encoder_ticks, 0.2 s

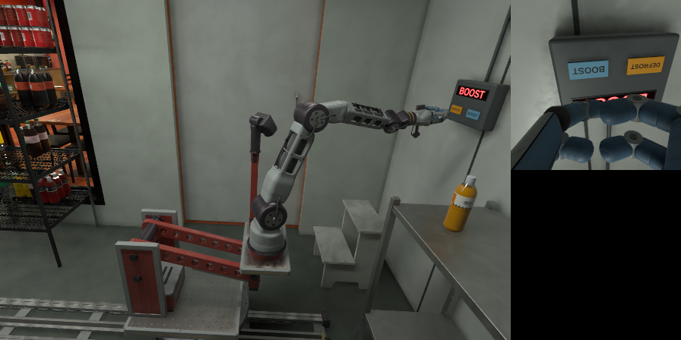R joints -19 15 86 30 -23 -120, 1049 207 1183, 98 13 15, -14 99 0, 0, tips 0 0 147, 18 11 108, -18 11 108, -18 -11 108. Torso joints 102. Base. Camera 259 -1010 1398, -1 92 -39, 100 3 3
1830,2221,3029,2390,1789,687,0,0,0,147,18,11,108,-18,11,108,-18,-11,108,102,0,0,2048

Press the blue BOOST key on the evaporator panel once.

1830,2220,3029,2391,1789,686,0,0,0,147,18,11,108,-18,11,109,-18,-11,108,102,0,0,2048
